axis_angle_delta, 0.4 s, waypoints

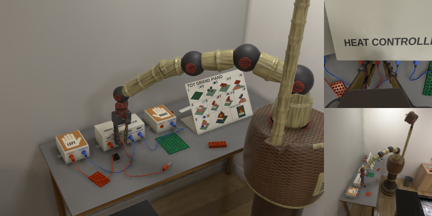R 715 432 57, 1 7 -100, -17 -98 -7, 32. Base. Camera -597 1282 1207, 64 -56 -52, -66 -75 0

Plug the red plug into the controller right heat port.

position: -1.4 -0.2 2.3; rotation: -0.13 -0.06 -0.99 3.0; gripper: 3.1
base: 0.0 0.0 0.0
